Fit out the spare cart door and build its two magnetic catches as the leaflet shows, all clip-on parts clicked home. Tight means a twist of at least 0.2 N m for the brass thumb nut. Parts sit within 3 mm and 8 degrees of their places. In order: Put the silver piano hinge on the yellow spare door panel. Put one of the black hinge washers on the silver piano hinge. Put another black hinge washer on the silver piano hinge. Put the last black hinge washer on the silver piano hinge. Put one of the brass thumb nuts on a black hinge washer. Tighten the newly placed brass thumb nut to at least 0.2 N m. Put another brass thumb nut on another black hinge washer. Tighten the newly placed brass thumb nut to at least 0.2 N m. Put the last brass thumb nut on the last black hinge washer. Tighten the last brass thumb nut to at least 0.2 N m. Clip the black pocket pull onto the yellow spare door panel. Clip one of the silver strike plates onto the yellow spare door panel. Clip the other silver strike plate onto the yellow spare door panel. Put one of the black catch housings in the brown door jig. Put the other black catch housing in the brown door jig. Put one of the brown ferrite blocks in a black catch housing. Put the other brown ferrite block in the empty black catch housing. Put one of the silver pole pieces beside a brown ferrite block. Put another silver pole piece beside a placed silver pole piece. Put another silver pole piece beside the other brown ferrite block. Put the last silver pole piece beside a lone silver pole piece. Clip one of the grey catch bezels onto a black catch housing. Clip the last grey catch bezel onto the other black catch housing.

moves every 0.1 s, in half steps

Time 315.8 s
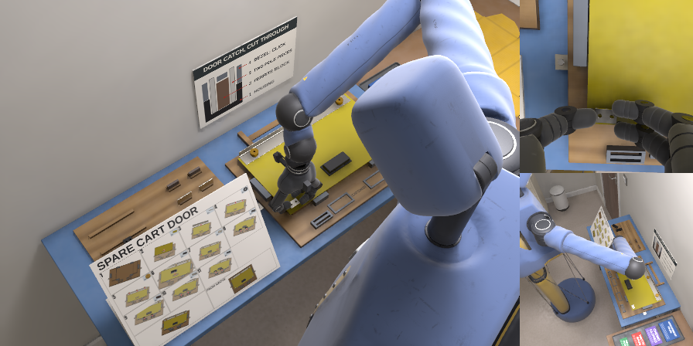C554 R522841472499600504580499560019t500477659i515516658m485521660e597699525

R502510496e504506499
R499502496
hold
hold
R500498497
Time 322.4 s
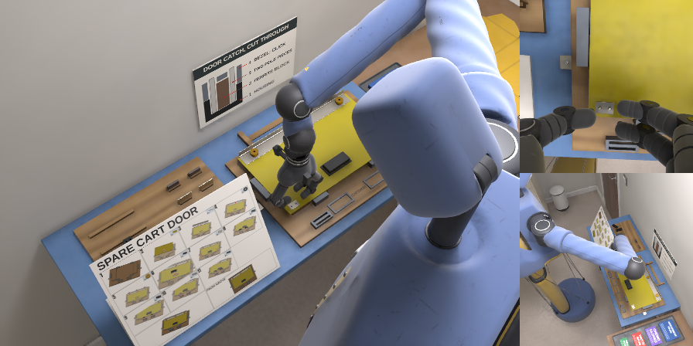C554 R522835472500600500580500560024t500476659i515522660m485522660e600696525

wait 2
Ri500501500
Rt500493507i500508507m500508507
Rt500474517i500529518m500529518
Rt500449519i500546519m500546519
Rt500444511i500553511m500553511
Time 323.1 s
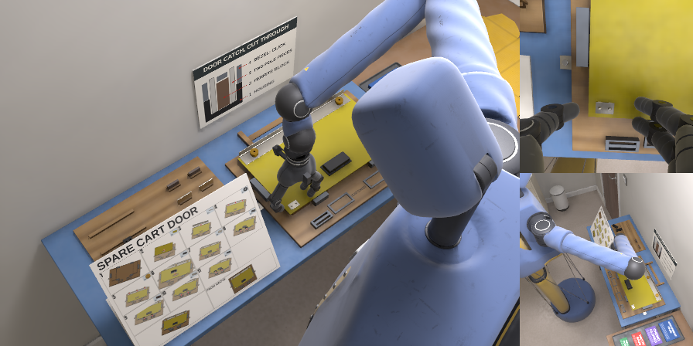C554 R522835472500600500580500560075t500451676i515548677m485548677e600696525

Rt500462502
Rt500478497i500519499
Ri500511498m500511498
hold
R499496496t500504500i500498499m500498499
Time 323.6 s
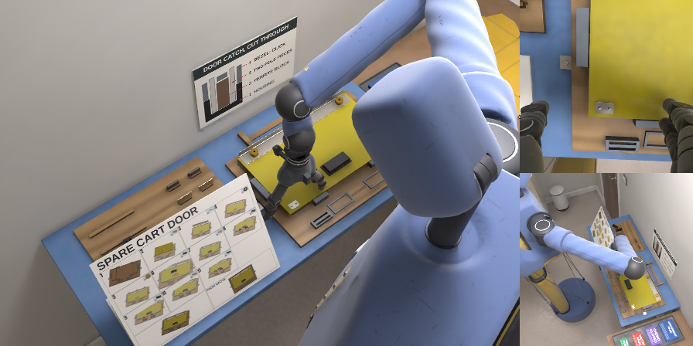C554 R522835472500600500580500560152t500408677i515589678m485589678e600696525

R495492497t500512500i500489500m500489500
R487486498500502500500
R483484499500504500500t500510499i500490499m500490499
R479486497500504500500t500508499i500490499m500490499
R466492495500508500500t500507499i500490499m500490499
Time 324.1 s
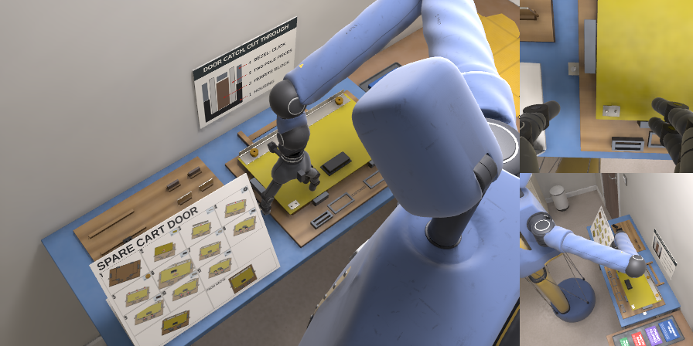C554 R518832472500600500581500559128t500423677i515573678m485573678e597695525

R453498496500510500500t500506500i500488500m500489500
R445498498501512499500t500507500i500488500m500488500
R441498497501512499500t500508500i500487500m500487500
R438498497500512500500t500508500i500488500m500488500e443498500
R438498497501514501500t500508500i500488500m500488500
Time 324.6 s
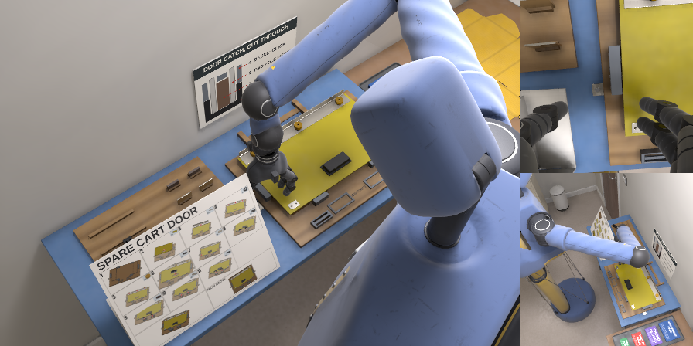C554 R501832472500600500588500548096t500435677i515554678m485554678e581695526

R436496498501514501500t500509500i500488500m500488500
R438498497500514500500t500509500i500488500m500488500
R435496497500514500500t500510500i500488500m500488500
R435496497501514501500t500510500i500488500m500488500
R434498495501514501500t500512500i500488500m500488500
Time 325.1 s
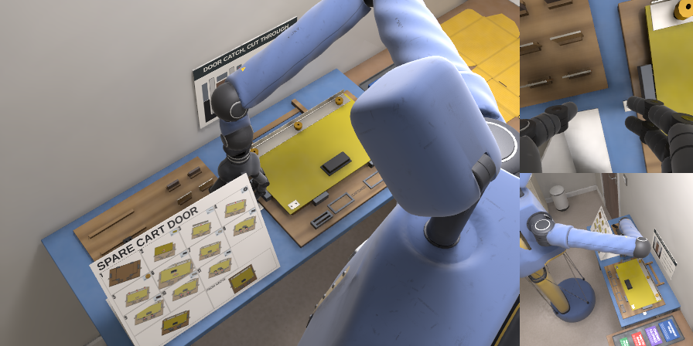C554 R483832472500600500594500535064t500449677i515536678m485536678e565697524

R435498494500514500500t500512500i500489500m500488500
R437496490500514500500t500512500i500495500m500495500e444502489
R437496487501514501500t500512500i500496500m500496500
R437496484501514501500t500512500m500498500
R440498478501514501500t500503499i500497499m500496499
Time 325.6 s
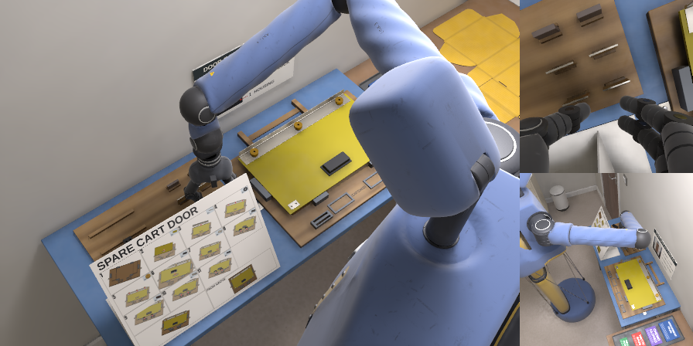C554 R467832470500600500597500523039t500466677i515528678m485528678e548698521

R440498476501514501500t500511496i500489497m500489497
R439498474500514500500t500502500i500499500m500499500
R441496467500514500500t500511498i500494499m500494499
R445496463501514501500t500498502i500505502m500505502
R447498462501514501500t500499501m500504501e447508477
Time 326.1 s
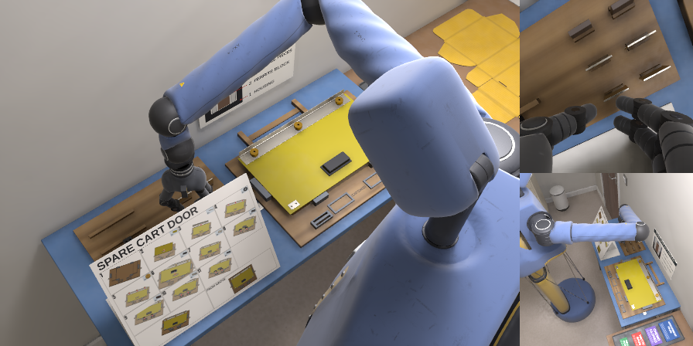C554 R449832461500600500600500508026t500474675i515523677m485523677e532701515

R448498460501514501500e445508474
R447496459501514501500e446510473
R450496456500514500500e448514472
R450496456500514500500e451514472
R450498456501514501500e448512469
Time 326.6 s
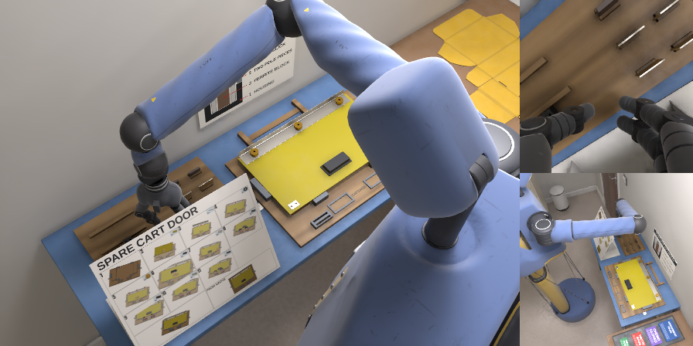C554 R434832450500600500600500495031t500472676i515526678m485526678e517703507

R450498456501514501500
R451498455500514500500
R450498456500514500500
R450498456501514501500
R451498455501514501500
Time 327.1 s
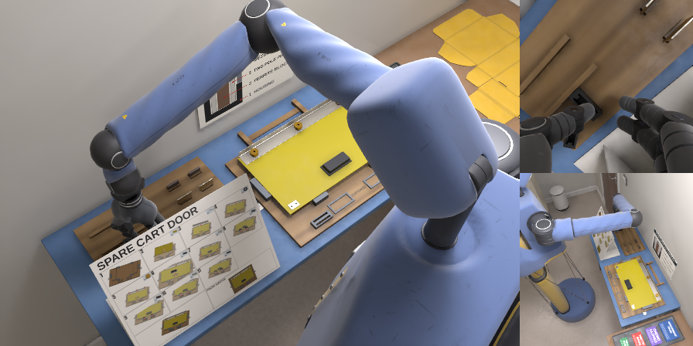C554 R421832439500600500598500482031t500472676i515526678m485526678e503706497

R450496456501514501500
R453496459500512500500
R457498461500512500500
R459500464501512501500
R464502466501510501500
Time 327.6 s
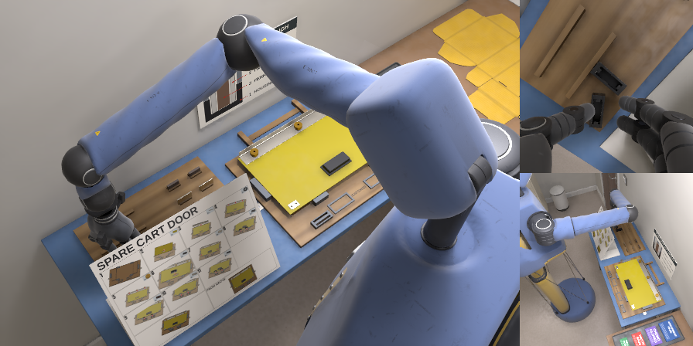C554 R408833428501600500595499469031t500472676i515526678m485526678e491709487

R474506475501508501500
R485510484
R492512491500502500500
R495512494
R497508494
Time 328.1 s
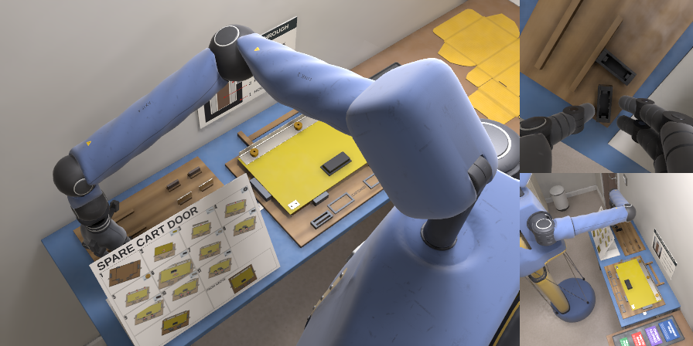C554 R404836425501600500594499466031t500472676i515526678m485526678e487712482

hold
hold
hold
R499508499
R499518499
R500522497501502501500
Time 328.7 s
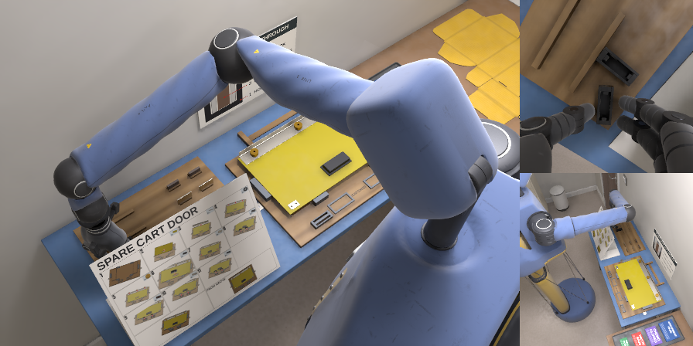C554 R404839425501600500594499466031t500472676i515526678m485526678e487714481

R500520497
R500516497
R500510497e495502494
R502504496
hold
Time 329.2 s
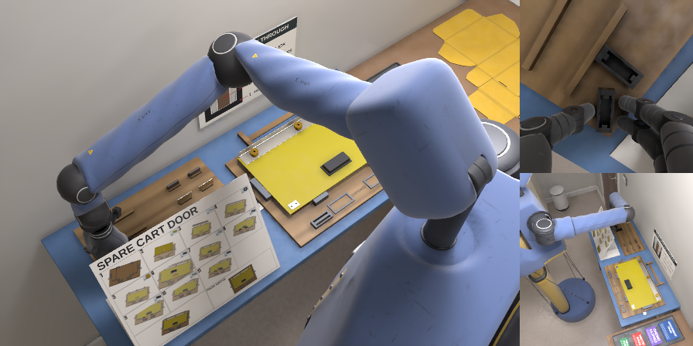C554 R404843425500600501594500465031t500472676i515526678m485526678e486715481

R500498497
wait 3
Rt500504500i500495500m500495500
hold
Rt500504500i500495500m500495500
Rt500504500i500495500m500495500
Rt500504500i500495500m500495500
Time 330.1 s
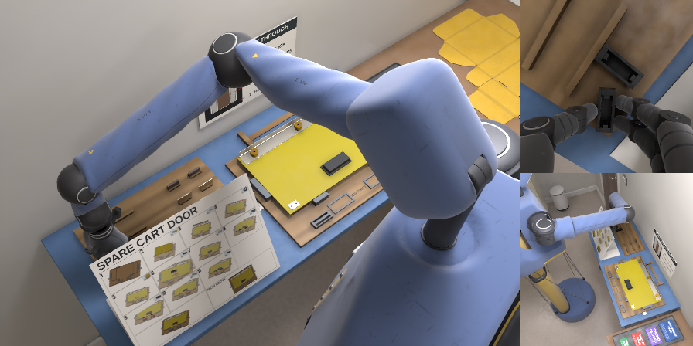C554 R404843425500600500594500465022t500477676i515521679m485521678e486716481

Rt500499500i500499500m500499500
Rt500505498i500496498m500496498
Rt500510496i500492497m500493497
Rt500515495i500489496m500490496
Rt500514495
R500492497i500489496m500490496
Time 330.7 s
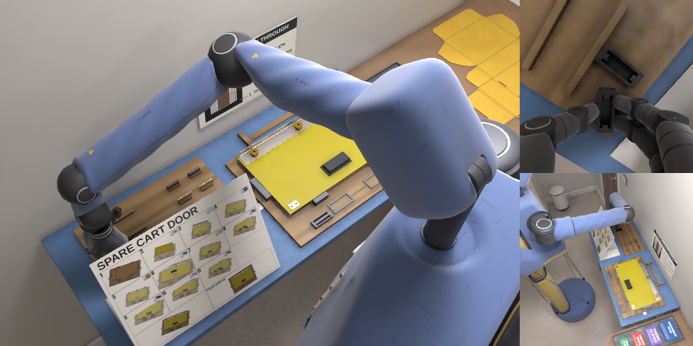C554 R404843425500600500594500465019t500478676i515519678m485520678e486716481

R500482497
R500472497
R500470497
R501476499
R501488499
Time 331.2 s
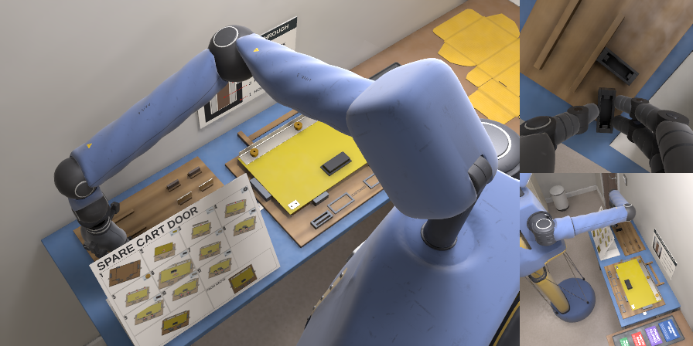C554 R404837425500600500594500465019t500478676i515519678m485519677e487712482

hold
R500498497
hold
R501488499
R504472499
R521462511500502500500
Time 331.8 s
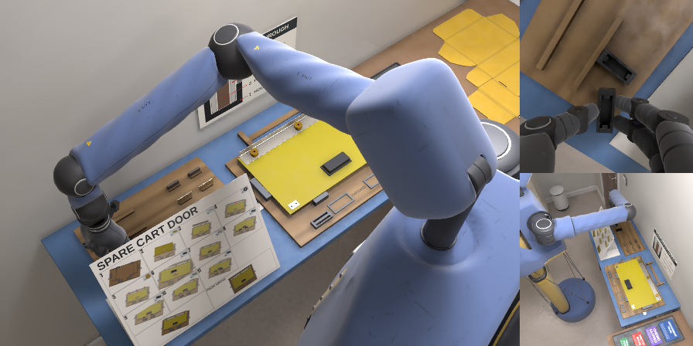C554 R404835425500600500594500465019t500478676i515519678m485519677e487711483

R548462529500504500500e532450541
R574472549500506500500e551448556
R589484560499510499500e574472568
R599496565499510499500
R600498566499510499500
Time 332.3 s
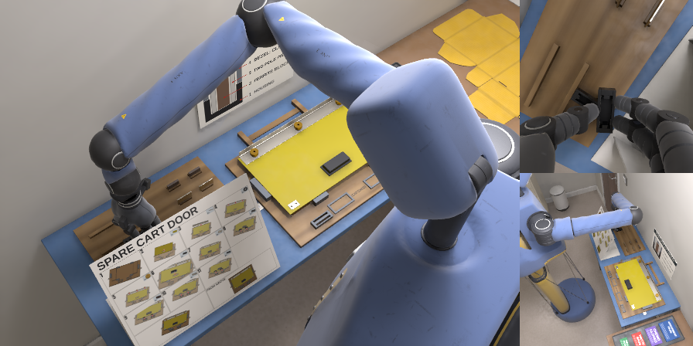C554 R424829439499600500591501459019t500478676i515519678m485519677e504701499

R599498565499510499500
R599498562500510497500
R597498563500510497500e596492550
R599498565500510497500e602490548
R599498565501510499500e607492544
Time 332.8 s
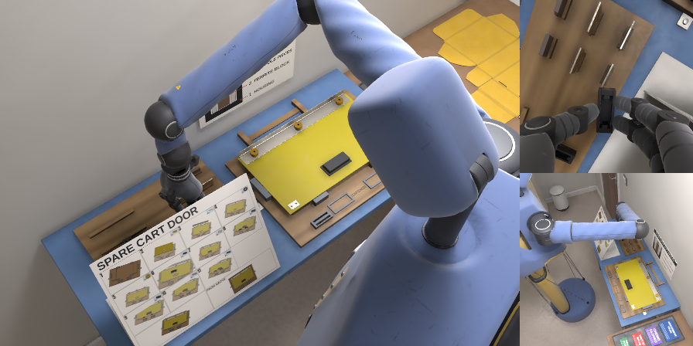C554 R449829456500600500587500451019t500478676i515519678m485519677e532700515

R600498563500510500500e614494540
R602498562499510499500e614492534
R603498558500510497500
R605496551501510499500
R607496544500510500500
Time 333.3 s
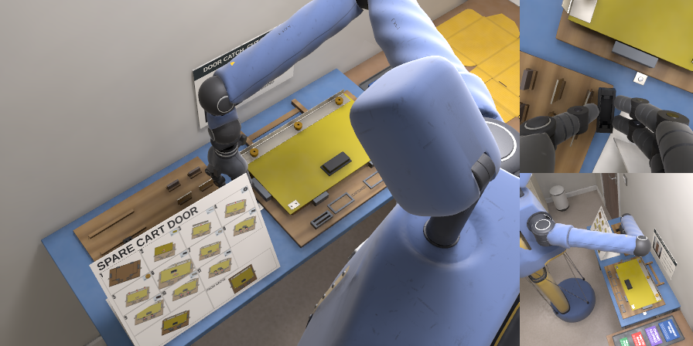C554 R477829474500600500582500443019t500478676i515519678m485519677e565697524

R610498536499510499500
R612498529500510497500
R611498521501510499500
R614498516500510500500
R617496513500510500500
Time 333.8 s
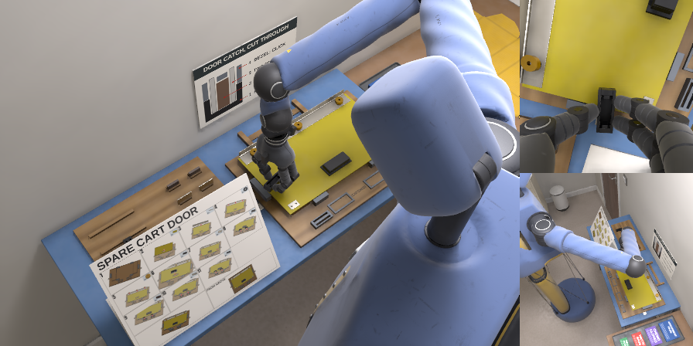C554 R508829484500600500576500435019t500478676i515519678m485519677e600697525

R620496513501510499500
R618498512500510497500
R618498512499510499500
R617498513499512499500
R617496513501512499500
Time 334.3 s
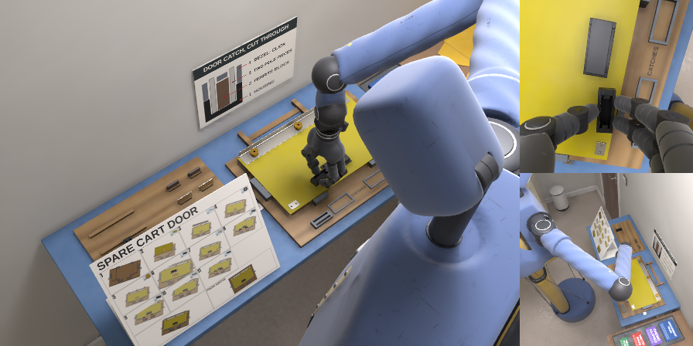C554 R541829488500600500569500428019t500478676i515519678m485519677e637695516

R618496512501510499500
R617498510499510499500
R610504511499510499500
R593516511501508499500
R568528506501506499500
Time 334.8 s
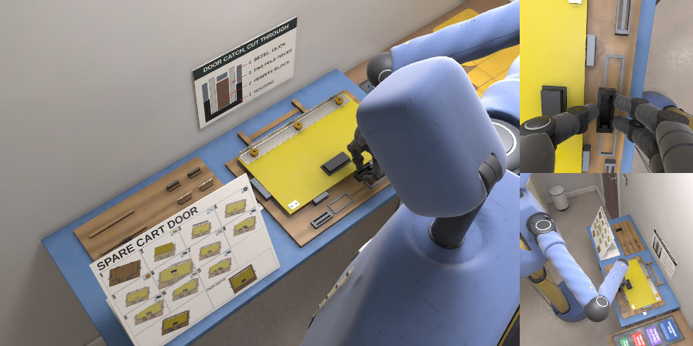C554 R575831493501600500561499421019t500478676i515519678m485519677e667690500

R532532503
R508526500500500500500
R499512499
hold
hold
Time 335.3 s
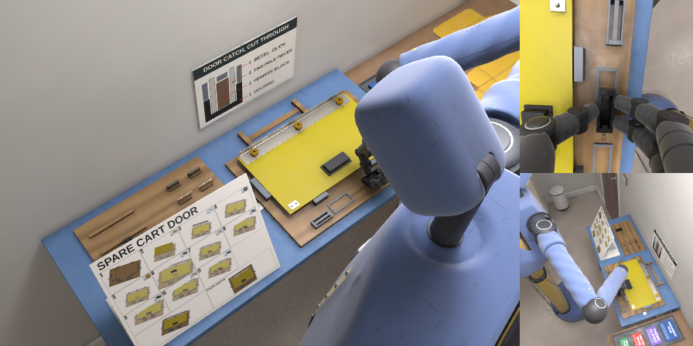C554 R579837494501600500560499420019t500478676i515519678m485519677e669690499

hold
hold
hold
hold
R497496497
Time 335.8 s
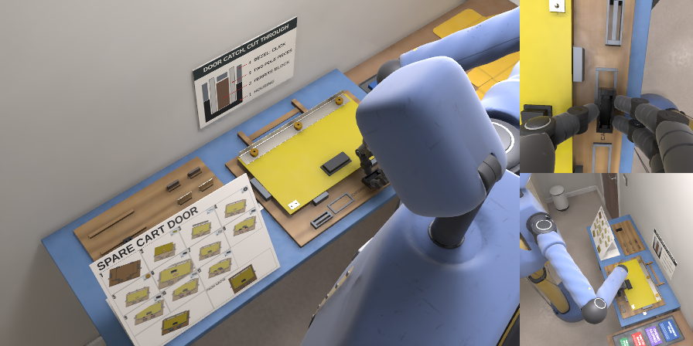C554 R580837494501600500560499420019t500478676i515519678m485519677e669690499

R499496496
hold
hold
R508504506492500500500
R516510515483500496500
